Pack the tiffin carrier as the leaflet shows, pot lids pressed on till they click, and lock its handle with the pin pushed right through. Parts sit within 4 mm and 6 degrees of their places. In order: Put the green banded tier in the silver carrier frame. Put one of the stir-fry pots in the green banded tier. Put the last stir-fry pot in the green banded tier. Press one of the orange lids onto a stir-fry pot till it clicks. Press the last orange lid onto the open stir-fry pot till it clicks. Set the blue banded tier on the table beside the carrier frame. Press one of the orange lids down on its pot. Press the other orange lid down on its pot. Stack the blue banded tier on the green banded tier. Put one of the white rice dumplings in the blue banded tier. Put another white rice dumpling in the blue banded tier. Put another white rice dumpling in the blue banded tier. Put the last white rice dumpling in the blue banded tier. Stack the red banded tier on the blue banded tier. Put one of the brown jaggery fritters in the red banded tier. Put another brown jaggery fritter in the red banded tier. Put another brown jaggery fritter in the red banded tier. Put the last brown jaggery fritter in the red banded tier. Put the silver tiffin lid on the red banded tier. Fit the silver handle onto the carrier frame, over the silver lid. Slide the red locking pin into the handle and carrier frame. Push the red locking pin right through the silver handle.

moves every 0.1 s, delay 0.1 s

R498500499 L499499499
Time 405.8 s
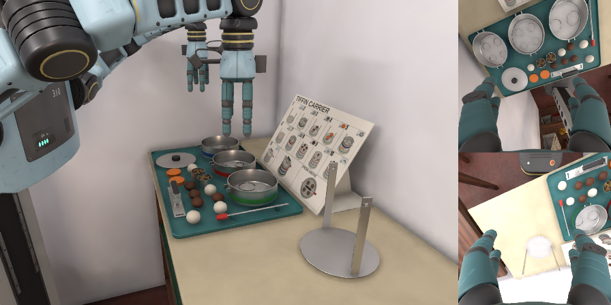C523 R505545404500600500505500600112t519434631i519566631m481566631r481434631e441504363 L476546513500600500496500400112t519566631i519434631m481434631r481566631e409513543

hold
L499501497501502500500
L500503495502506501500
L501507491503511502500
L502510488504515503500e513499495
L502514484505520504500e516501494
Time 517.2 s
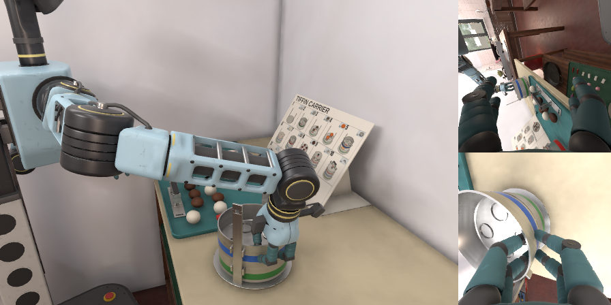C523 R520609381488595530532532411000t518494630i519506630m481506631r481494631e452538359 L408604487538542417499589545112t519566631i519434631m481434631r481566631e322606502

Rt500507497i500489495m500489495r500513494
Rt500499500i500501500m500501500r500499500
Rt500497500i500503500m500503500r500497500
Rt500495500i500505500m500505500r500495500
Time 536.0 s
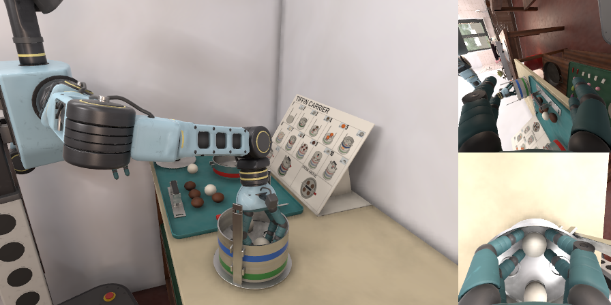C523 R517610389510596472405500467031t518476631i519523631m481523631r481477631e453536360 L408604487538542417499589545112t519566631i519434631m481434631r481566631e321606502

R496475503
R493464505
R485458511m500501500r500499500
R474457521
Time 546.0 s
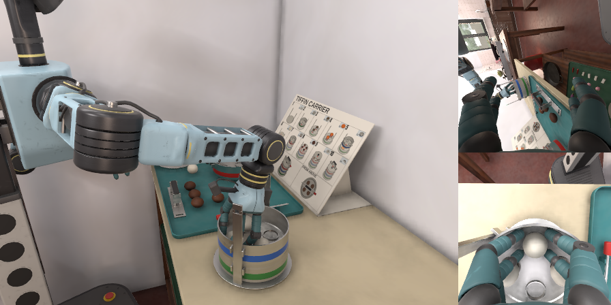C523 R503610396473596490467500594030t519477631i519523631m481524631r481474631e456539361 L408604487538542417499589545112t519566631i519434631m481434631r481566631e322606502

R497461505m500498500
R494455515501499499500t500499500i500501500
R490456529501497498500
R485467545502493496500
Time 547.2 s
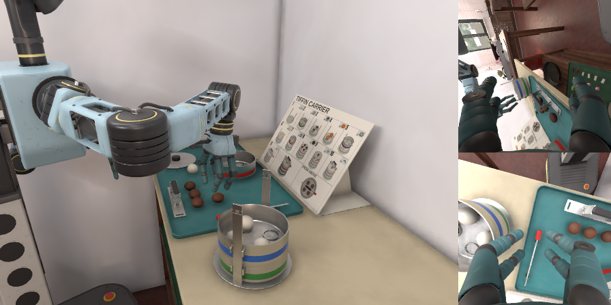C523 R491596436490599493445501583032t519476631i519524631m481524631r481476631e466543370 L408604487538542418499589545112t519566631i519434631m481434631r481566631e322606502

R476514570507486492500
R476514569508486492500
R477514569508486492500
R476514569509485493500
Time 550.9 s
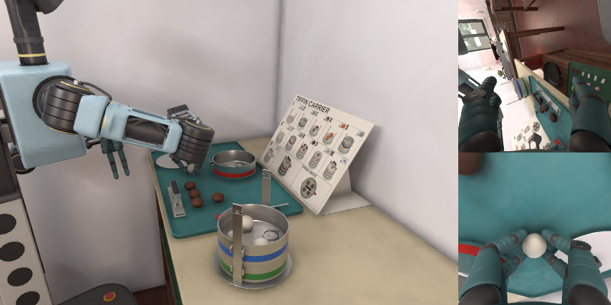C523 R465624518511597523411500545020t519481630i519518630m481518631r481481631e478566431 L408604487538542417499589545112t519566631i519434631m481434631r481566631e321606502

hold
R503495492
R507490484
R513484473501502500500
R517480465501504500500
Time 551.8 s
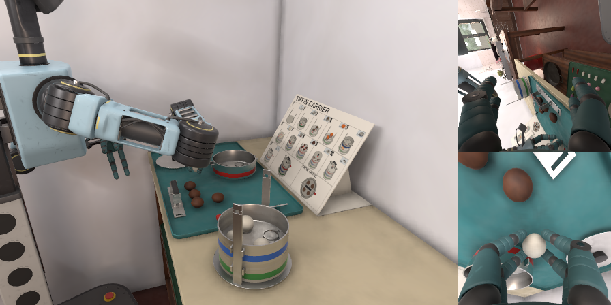C523 R471617505513596524413499549020t519481630i519518630m481518630r481481631e481562415 L408604487538542417499589545112t519566631i519434631m481434631r481566631e321606502

R528468442499512499500m500497499
R528468442499512500500
R528468442499512500500
R528467442500512500500
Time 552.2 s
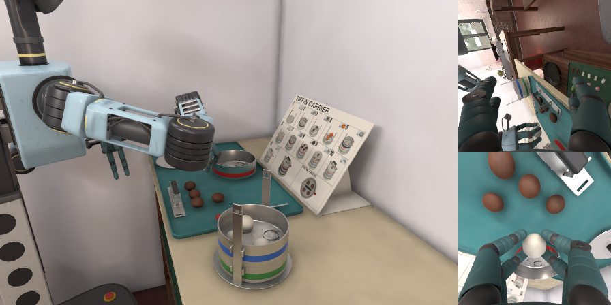C523 R482606485517596522421500561020t519481630i519518630m481518631r481481631e480554396 L408604487538542417499589545112t519566631i519434631m481434631r481566631e321606502

R528467442500513500500
R528467442500513500500
R528467443500513500500
R528467443499513499500
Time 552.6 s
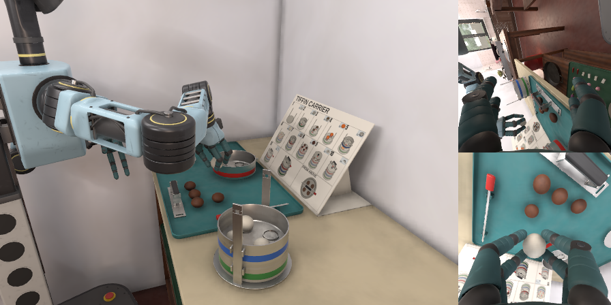C523 R490597468519596521429499570020t519481630i519518630m481518630r481481631e473547379 L408604487538542417499589545112t519566631i519434631m481434631r481566631e321606502

R528467443499513499500
R528466442499512499500
R528467442500512500500
R528467442500512500500
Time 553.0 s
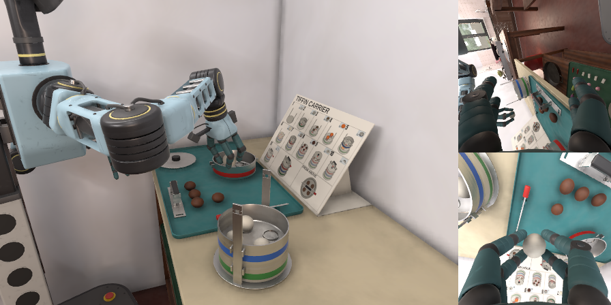C523 R501585447523596517441500581020t519481630i519518630m481518630r481481631e463540367 L408604487538542417499589545112t519566631i519434631m481434631r481566631e322606502

R528468442500513499500
R528470441500513499500e478495485
R528474441500513499500
R529480440500512499500
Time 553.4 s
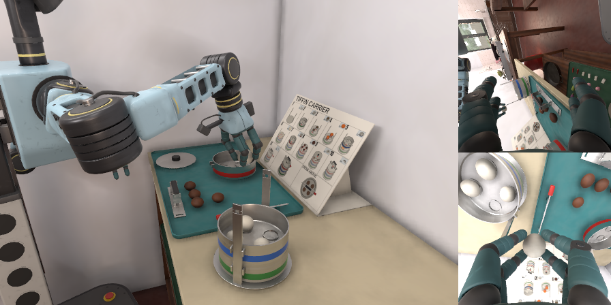C523 R511575428525596515452499588020t519481630i519518630m481518630r481481631e453537359 L408604487538542417499589545112t519566631i519434631m481434631r481566631e322606502

R527498444499511499500
R524517450499509499500
R517538463499507499500
R511552476
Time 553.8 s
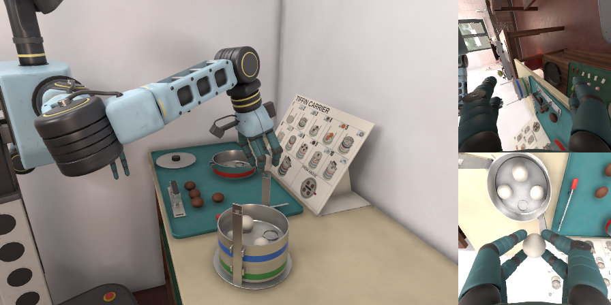C523 R520572410527595512464499593020t519481630i519518630m481518630r481481631e448536356 L408604487538542417499589545112t519566631i519434631m481434631r481566631e321606502

R505555488
R501551494e498502499
R499542498
R499531500
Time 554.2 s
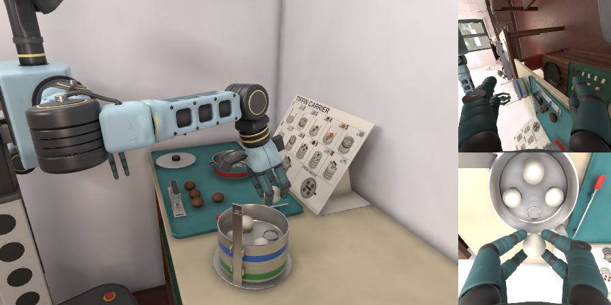C523 R523587404528595510467499594020t519481630i519518630m481518630r481481631e445535355 L408604487538542418499589545112t519566631i519434631m481434631r481566631e321606502

R498519501
hold
hold
hold
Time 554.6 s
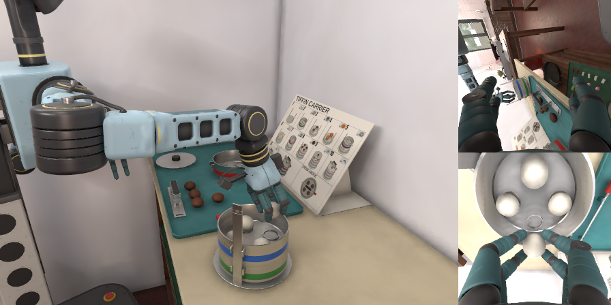C523 R523597403528595510467500594020t519481630i519518630m481518630r481481631e445536355 L408604487538542418499589545112t519566631i519434631m481434631r481566631e322606502

R499499500
hold
R499503500
R499511501500500501500
R499519501
R499524501
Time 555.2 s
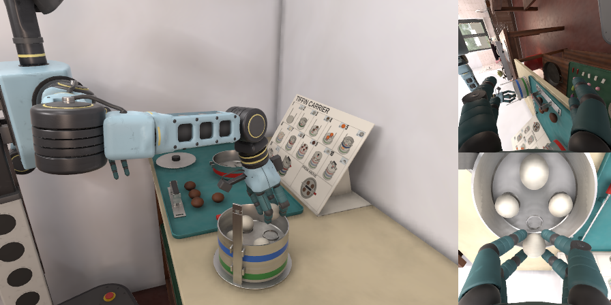C523 R523599403528595510467500594020t519481630i519518630m481518630r481481631e445536355 L408604487538542417499589545112t519566631i519434631m481434631r481566631e322606502

R499524500
R499522500
R499518500
R499513500
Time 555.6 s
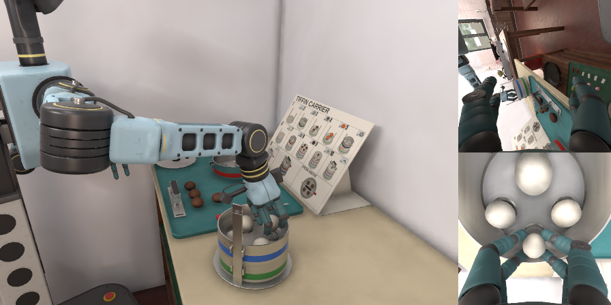C523 R523607404527596510467499594020t519481630i519518630m481518630r481481631e447536356 L408604487538542418499589545112t519566631i519434631m481434631r481566631e322606502

R499508500m500498500r500501500
Rt500498500i500502500m500501500r500499500
Rt500496501i500505501m500504501r500496501
Rt500495501i500506501m500505501
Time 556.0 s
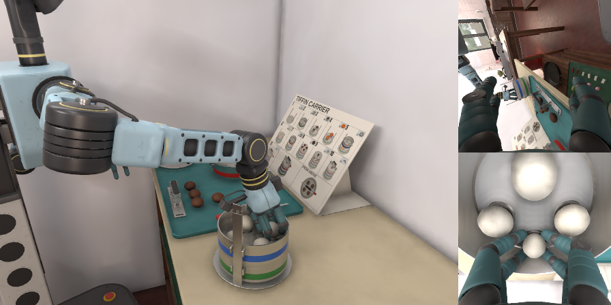C523 R524610403527596510467499594021t519481630i519518630m481518631r481481631e448536356 L408604487538542417499589545112t519566631i519434631m481434631r481566631e322606502

hold
Rm500503500r500498500
Rt500498500
hold
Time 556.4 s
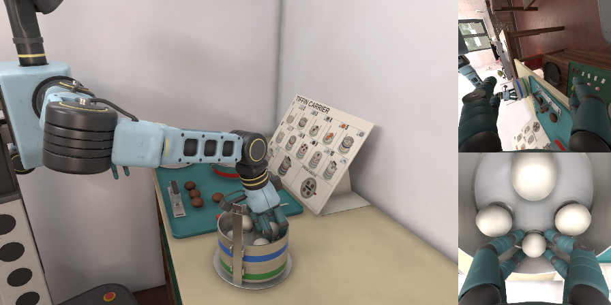C523 R523610403527596510467499594030t519477631i519523631m481523631r481477631e448536356 L408604487538542417499589545112t519566631i519434631m481434631r481566631e322606502

hold
hold
R498491501
R498480501
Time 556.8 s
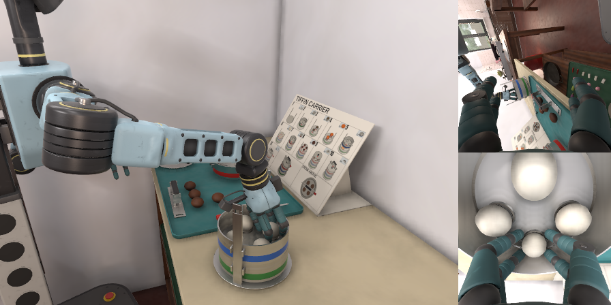C523 R523610403527596510467499594031t519476631i519523631m481523631r481477631e448536356 L408604487538542417499589545112t519566631i519434631m481434631r481566631e322606502

R499467500
R499456500t500505500i500496500m500496500r500504500
R499446500e494499497
R498438502t500502500i500499500m500499500r500501500e498502499
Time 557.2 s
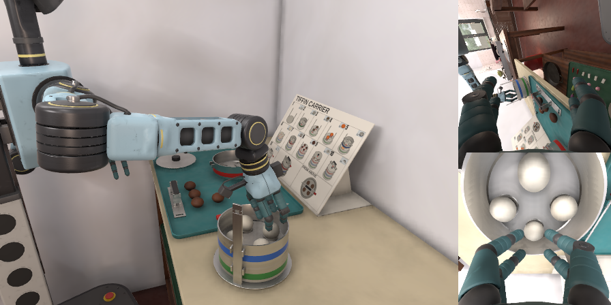C523 R523600403528596510467500594028t519478631i519522631m481522631r481478631e446535355 L408604487538542417499589545112t519566631i519434631m481434631r481566631e322606502

R497433505499499501500t500502499i500495499m500495499r500505499
R496433511498497501500t500501500i500499500m500499500r500501500
R493442524497495501500t500503500i500495499m500495499r500505499
R488456539495493502500t500502500i500497499m500497499
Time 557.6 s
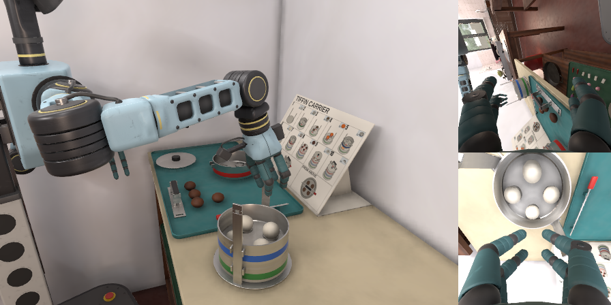C523 R523579405527596510465500594022t519481631i519519631m481519631r481481631e446536355 L408604486538542417499589545112t519566631i519434631m481434631r481566631e322606502

R484476553494491502500t500500501i500501500m500501500r500499500
R482495562494490502500m500502501
R481509566494489502500t500499500i500502501m500502501r500498501
R480516567494489502500
